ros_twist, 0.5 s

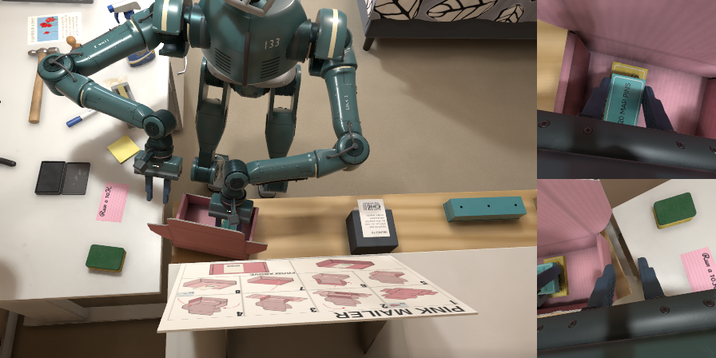R 492 -186 181, 57 -3 -82, -4 -100 0, 32. L 540 7 93, 46 -3 -89, -8 -100 -1, 43. Base. Camera 909 65 1223, -44 3 -90, -10 99 8

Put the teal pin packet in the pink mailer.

right_twist: {linear: {x: 0.000, y: 0.000, z: 0.000}, angular: {x: 0.00, y: 0.00, z: 0.00}}
right_gripper: {position: 0.032}
left_twist: {linear: {x: 0.002, y: -0.001, z: -0.026}, angular: {x: 0.00, y: 0.00, z: 0.00}}
left_gripper: {position: 0.039}
cmd_vel: {linear: {x: 0.000, y: 0.000}, angular: {z: 0.000}}
